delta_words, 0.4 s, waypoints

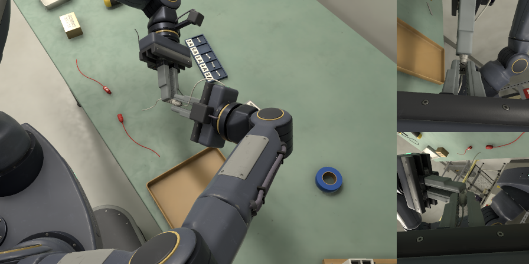R -61 640 435, -71 42 57, -28 57 -77, 11. L -84 649 462, 9 24 -97, -63 -73 -24, 10. Camera 1691, -3 87 50, 100 4 0

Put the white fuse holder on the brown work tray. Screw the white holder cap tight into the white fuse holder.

R left 1 tipnear 31 cw 18 tipleft 25 close 4 L right 0 tipaway 0 close 9
